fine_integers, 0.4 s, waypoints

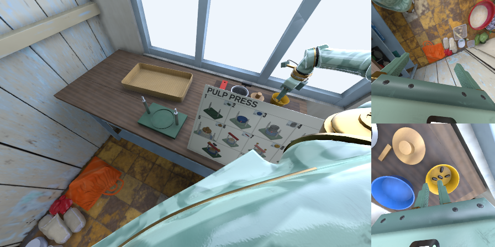R 331 -702 77, 0 -2 -100, 16 -99 2, 22. L 326 553 330, 0 0 -100, 0 100 0, 110. Base. Head -28 58. Camera 152 -33 557, 47 -25 -85, -47 -88 0
33068,-70172,7737,31130,2543,-95,2190,32597,55309,33043,3,-31389,-7,11000,0,0,0,-4898,10122

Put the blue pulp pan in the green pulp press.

34505,-62453,9190,28429,-9259,-981,2789,32570,55436,33015,-4,-31412,-3,11000,3,-1,4,-4872,10116
